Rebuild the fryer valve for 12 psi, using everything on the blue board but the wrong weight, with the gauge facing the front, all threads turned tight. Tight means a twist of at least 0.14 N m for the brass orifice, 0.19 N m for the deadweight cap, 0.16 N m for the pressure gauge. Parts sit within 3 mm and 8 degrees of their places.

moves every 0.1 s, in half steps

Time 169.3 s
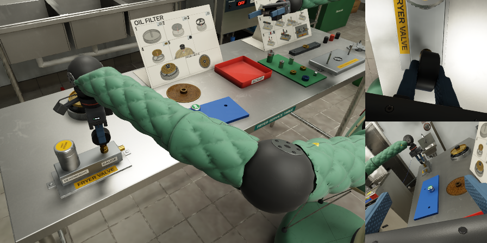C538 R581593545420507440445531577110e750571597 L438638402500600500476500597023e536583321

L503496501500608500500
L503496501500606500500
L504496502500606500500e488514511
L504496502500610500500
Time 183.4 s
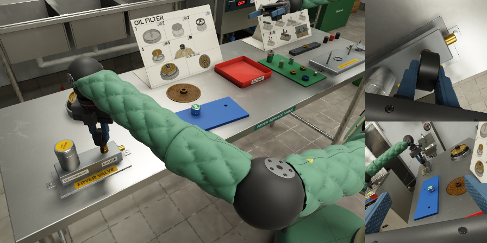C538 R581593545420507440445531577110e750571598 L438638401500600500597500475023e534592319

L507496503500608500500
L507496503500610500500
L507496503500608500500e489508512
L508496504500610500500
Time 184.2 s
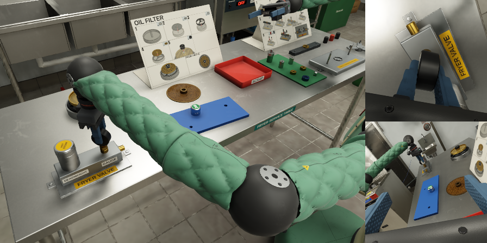C538 R581593545420507440445531577110e750571597 L438638402500600500476500403023e533596318

L508496502500566500540
L508496502499524498540
L506496501500504500533e490504514
L502496499500500500500e490504514
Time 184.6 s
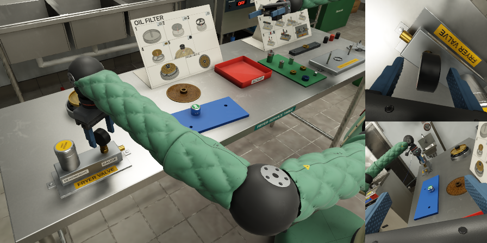C538 R582593545420507440445531577110e750571597 L439638402500600500449500414067e533596318

Le492502513
L503498501500492500500
L503496501500456500500
L503494501500416500500
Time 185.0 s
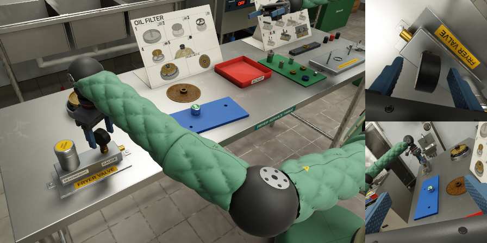C538 R581593545420507440445531577110e750571597 L438639402500600500460500408067e533596318

L503494501500396500500e495492513
L503496501500392500500
L503498501500392500500e495494513
L503496501498390501500
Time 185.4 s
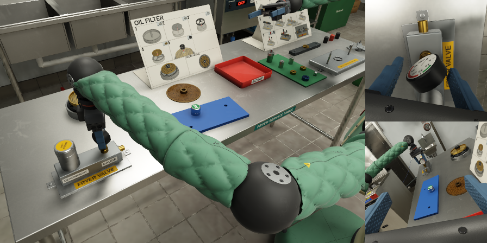C538 R581593545420507440445531577110e750571598 L438639402501600500534500406067e533594319

L504494499500390500500e495492513
L506494501500394500500
L503496501500392500500
L503494501498394501500e496490515
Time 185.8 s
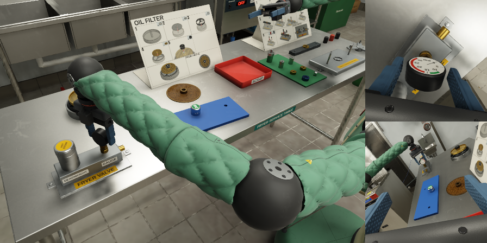C538 R581593545420507440445531577110e750571598 L438639402501600500591500458067e534592319

L503496501500392500500
L503496501500392500500
L503494501500394500500e497486514
L504494499499392503500
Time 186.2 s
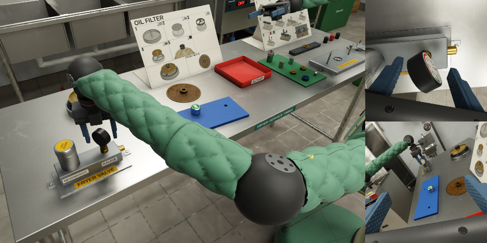C538 R581593545420507440445531577110e750570597 L438638402501600500594499535067e534590319

L503498498498394501500e496492512
L503496501500398500500
L503496501500434500500
hold
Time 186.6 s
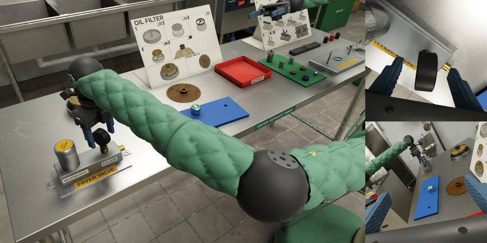C538 R581593545420507440445531577110e750570598 L438639402500600500552500585067e535588320

L503494501500496500500
L503496501500500500460
L503496501500500500460
L504496499500500500460
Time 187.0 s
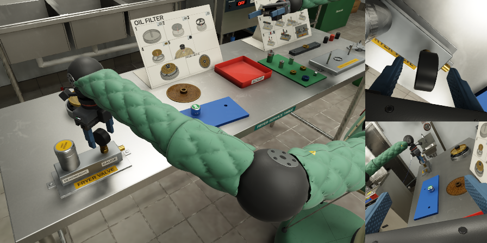C538 R581593545420507440445531577110e750570598 L438638402500600500551500586056e535588320

L504496499500500500460
L503496501500500500465
hold
L504496502500508500500
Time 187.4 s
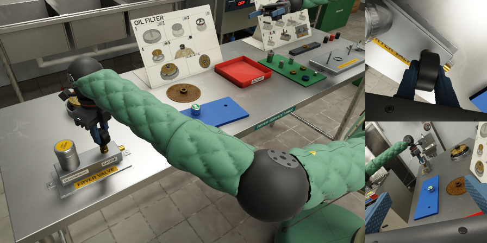C538 R581593545420507440445531577110e750570598 L438638402500600500551500586024e535588320

L504496502500546500500
L504496502500586500500e490514510
L504496502500610500500
L504496502500614500500
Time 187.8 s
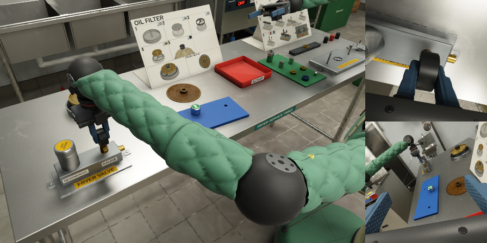C538 R581593545420507440445531577110e750571598 L438638402500600500587500550023e535590319

L504496502501612502500e490512510
L504496502500614500500
L505496504500612500500
L505496504500610500500e490514510
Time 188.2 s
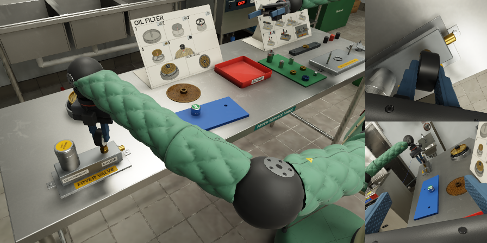C538 R581593545420507440445531577110e750571598 L438639402500600500596500472023e534592319

L507496503502600499500
L507496503502580499500
L507496503502560499500
L507496503502544499500
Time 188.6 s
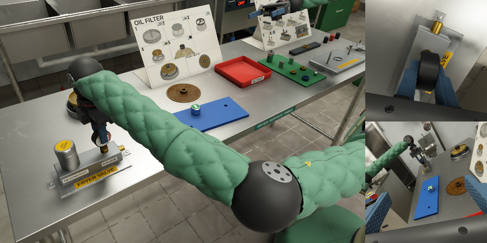C538 R581593545420507440445531577110e750571598 L438639402500600500564500424023e534593319

L507496503502532499500
L507496503502526499500
hold
hold
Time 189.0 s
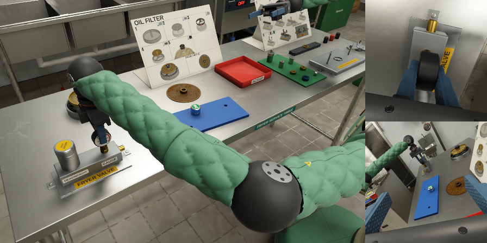C538 R581593545420507440445531577110e750571598 L438639402500600500553500415024e534594319

hold
L507496503500508500540
L507496503500508500540
L507496503502508499540
L506496501500508500540
L503496501500504500521
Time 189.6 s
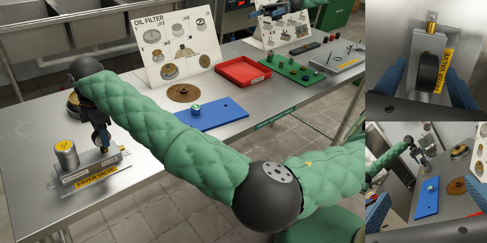C538 R582593545420507440445531577110e750571598 L438639402500600500551500414060e534594318

L503496501
L503486501
L504470499
L503444501499498503500e495486518
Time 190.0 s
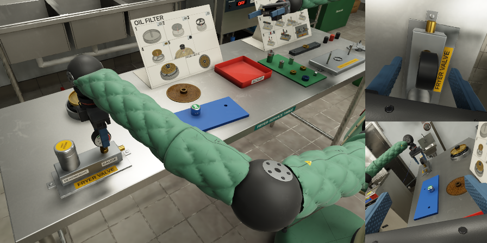C538 R581593545420507440445531577110e750570598 L438636402500600500550500413070e534593319

L500420500501496509500e499484513
L504408499502492518540
L513410498503488529500
L537420497505486535500
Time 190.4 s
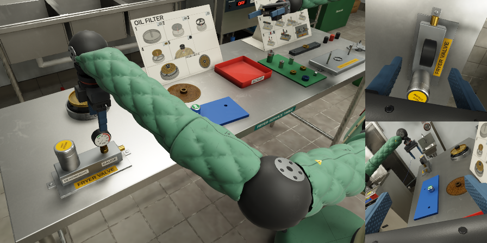C538 R581593545420507440445531577110e750571598 L439619402488599501554508416076e537589316

L564438495505486535500
L580452493508484536500e534536433
L588458493508484536500e534548433
L586462494508486533500
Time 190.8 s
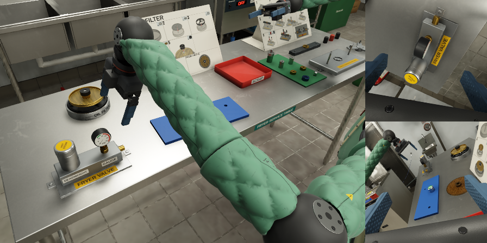C538 R582593545420507440445531577110e749570598 L454609401462592503559527424110e545596301

L581462495509488530500
L568468497508490526500
L548478496505494518500
L528486498502496511500
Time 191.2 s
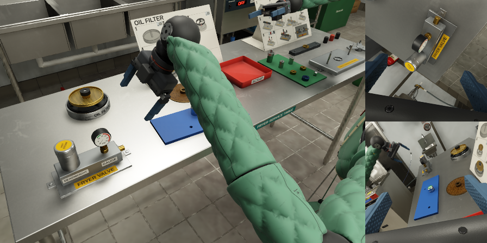C538 R582593545420507440445531577110e749571598 L468603400444583505557542430110e550604292

L514492500
hold
hold
hold
